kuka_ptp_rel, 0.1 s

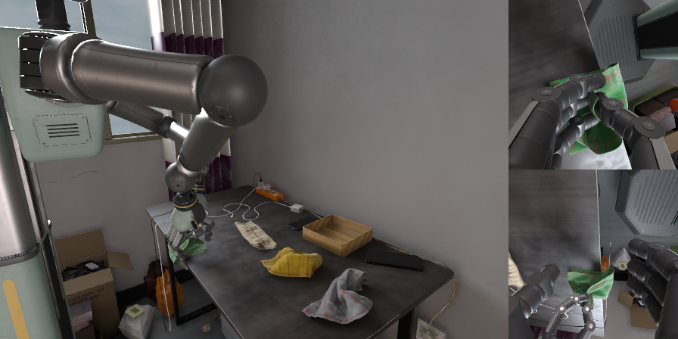R joints 81 51 -125 136 -39 -36 -32, 309 -129 864, 13 30 -94, -98 -11 -17, 71, tips 0 -45 145, 23 44 147, 0 44 146, -23 44 147. L joints 61 29 -94 103 -72 -11 145, 338 53 810, -26 -18 -95, -94 29 20, 0, tips 0 6 145, 23 3 145, 0 -9 149, -23 2 145. Torso joints 812. Base. Camera 146 -873 1255, 43 87 -23, 89 -45 -4

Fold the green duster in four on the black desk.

R: GRIP(71.8)
L: PTP_REL {A1 0.09, A2 -0.56, A3 -0.07, A4 -0.65, A5 -0.45, A6 0.12, A7 0.71}
